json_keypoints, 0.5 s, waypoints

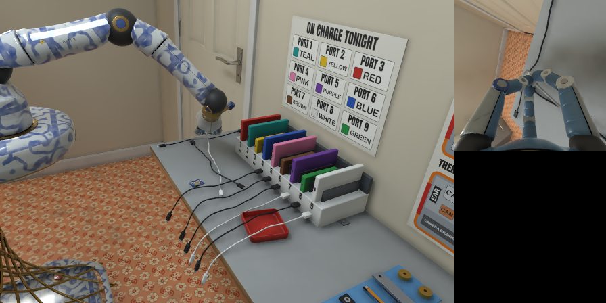R 669 33 841, 20 68 -70, -21 -67 -71, 5, tips 0 -3 144, 13 5 146, -14 5 146. Base. Camera 201 -1005 1367, 42 77 -47, 89 -46 4
{"arm": {"points": [644.3, -49.0, 925.2, 671.1, 41.3, 849.8, 665.9, 24.4, 832.0], "thumb": [0.0, -2.6, 143.8], "index": [13.5, 5.1, 145.9], "middle": [-13.8, 4.9, 146.0]}, "base": [0.0, 0.0, 0.000]}

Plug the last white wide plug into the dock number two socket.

{"arm": {"points": [656.1, -13.2, 972.6, 681.2, 75.7, 895.4, 677.3, 62.2, 881.2], "thumb": [0.0, -2.2, 142.8], "index": [4.3, 3.2, 141.8], "middle": [-4.0, 3.5, 142.0]}, "base": [-0.1, 0.0, 0.000]}
